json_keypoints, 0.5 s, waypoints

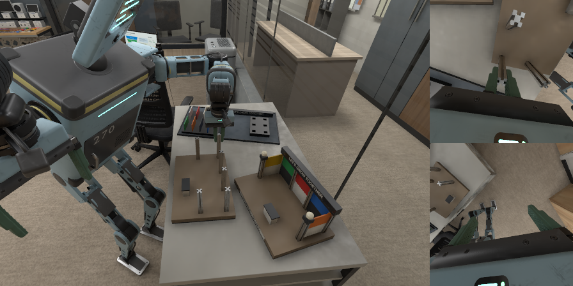R 378 -353 394, 0 1 -100, 0 -100 -1, 110. L 429 217 129, 0 -1 -100, -87 -49 0, 16. Base. Camera 710 -450 699, -32 71 -63, 91 41 1
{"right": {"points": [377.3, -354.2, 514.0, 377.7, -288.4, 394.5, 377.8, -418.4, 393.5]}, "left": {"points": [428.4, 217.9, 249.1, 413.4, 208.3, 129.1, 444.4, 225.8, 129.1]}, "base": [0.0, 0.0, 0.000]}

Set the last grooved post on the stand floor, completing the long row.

{"left": {"points": [428.3, 218.0, 231.3, 420.2, 212.2, 111.3, 437.5, 222.2, 111.3]}, "base": [0.1, -0.1, 0.000]}
